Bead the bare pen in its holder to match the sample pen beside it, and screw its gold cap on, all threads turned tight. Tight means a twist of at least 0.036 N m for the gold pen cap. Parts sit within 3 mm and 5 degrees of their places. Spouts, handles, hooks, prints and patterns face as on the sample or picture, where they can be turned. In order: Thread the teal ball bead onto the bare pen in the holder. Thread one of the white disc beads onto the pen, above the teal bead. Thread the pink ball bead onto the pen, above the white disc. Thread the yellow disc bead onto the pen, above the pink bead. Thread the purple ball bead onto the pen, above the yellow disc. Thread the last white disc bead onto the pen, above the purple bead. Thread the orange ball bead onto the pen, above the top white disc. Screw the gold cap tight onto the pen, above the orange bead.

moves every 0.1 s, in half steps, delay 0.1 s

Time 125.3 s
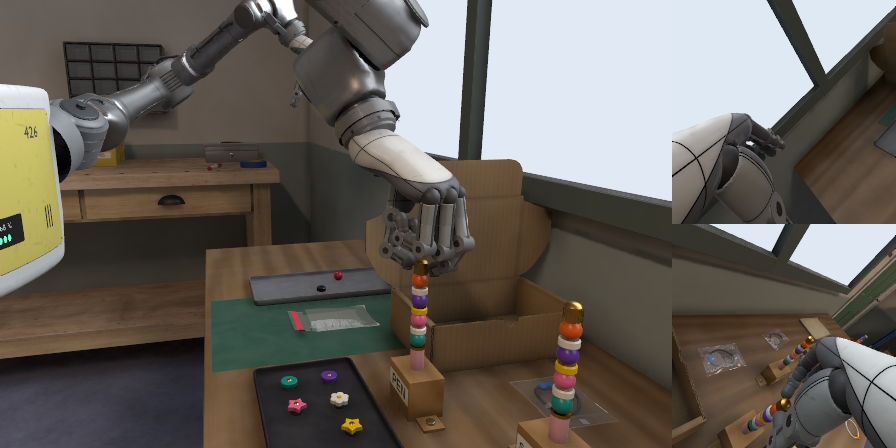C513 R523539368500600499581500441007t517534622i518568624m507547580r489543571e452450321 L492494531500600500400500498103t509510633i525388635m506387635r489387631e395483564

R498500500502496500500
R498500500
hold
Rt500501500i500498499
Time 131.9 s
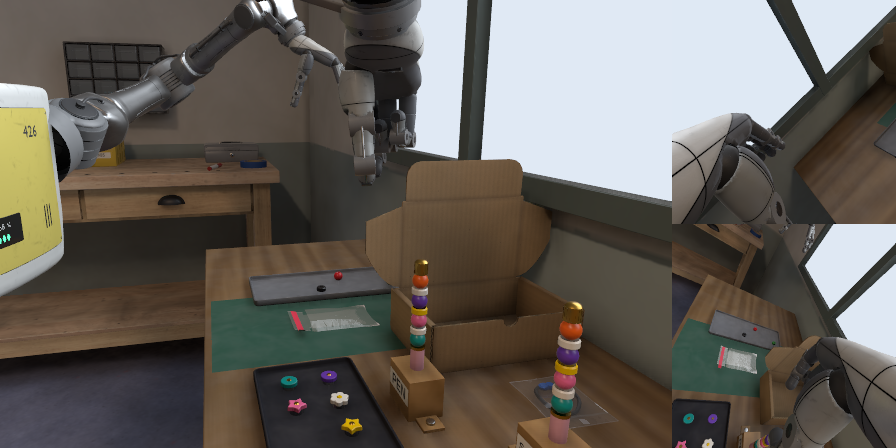C513 R507513368500600500523500597031t514518623i516584625m507547580r489543571e434454294 L492494531500600500400500498103t509510633i525388635m506387635r489387631e394483564

hold
hold
hold
hold
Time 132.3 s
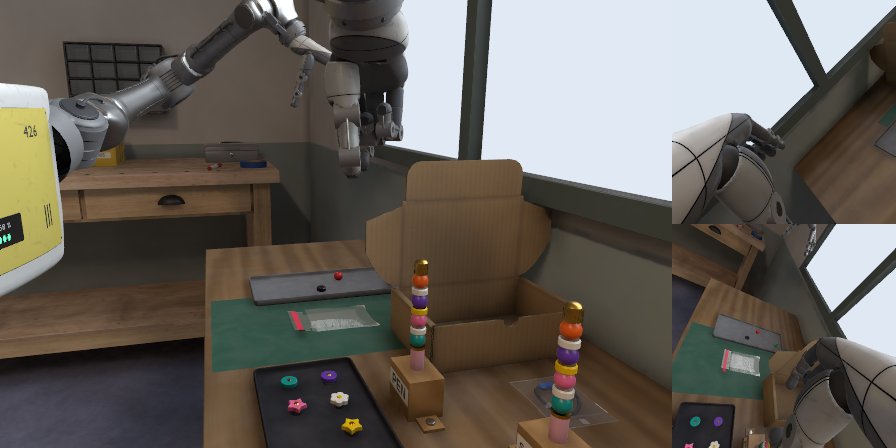C513 R506513368500600500523500597031t514518623i516584625m507547580r489543571e433454294 L493494531500600500400500498103t509510633i525388635m506387635r489387631e394483564

hold
hold
hold
hold
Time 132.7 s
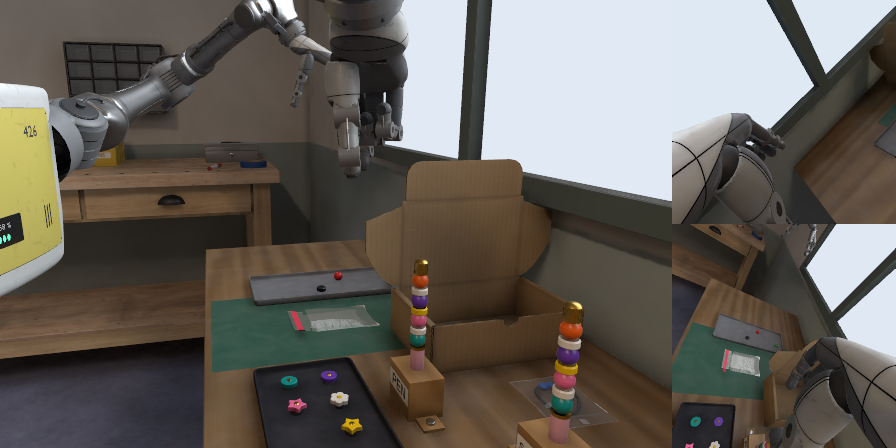C513 R506513368500600500523500597031t514518623i516584625m507547580r489543571e433454294 L492494531500600500400500498103t509510633i525388635m506387635r489387631e394483564

hold
hold
hold
hold
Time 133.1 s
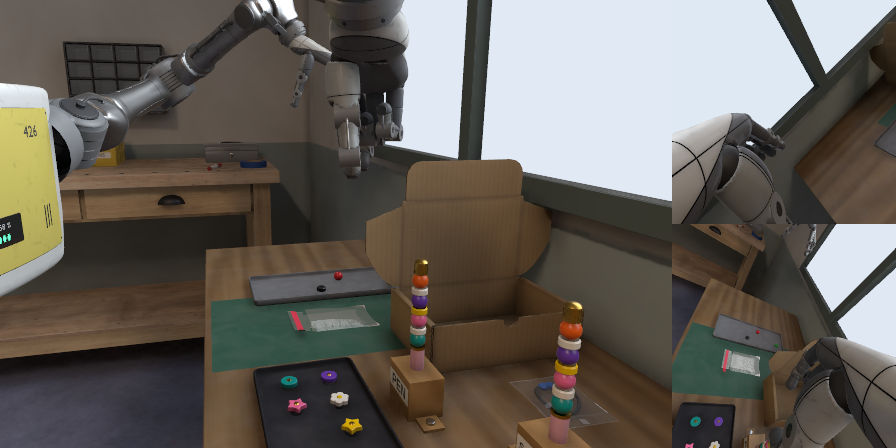C513 R506513368500600500523500597031t514518623i516584625m507547580r489543571e433454294 L492494531500600500400500498103t509510633i525388635m506387635r489387631e394483564

done
